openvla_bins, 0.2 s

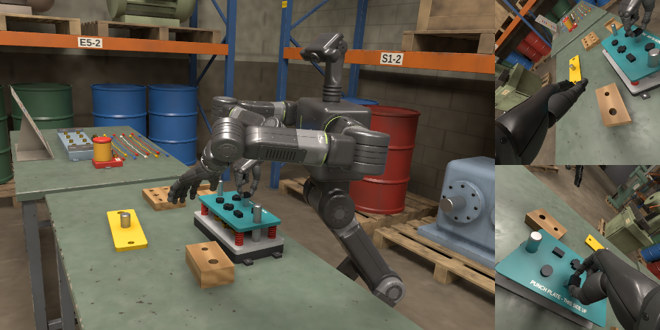R -4 90 1306, -5 96 27, -87 9 -49, 9, tips 15 30 124, 16 63 125, 7 45 63, -10 43 56, -22 41 51. L -105 107 978, -5 96 27, 64 24 -73, 23, tips 69 -88 86, 31 -122 114, 6 -130 121, -20 -123 115, -44 -104 100. Base. Camera 589, 5 -96 -27

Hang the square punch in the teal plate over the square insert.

127 132 129 128 128 128 0 128 128 128 128 128 128 128 128 128 128 128 128 128 128 128 128 128 128 128 128 128 61 128 128 128 128 128 128 128 128 128 128 128 128 128 128 128 128 128 128
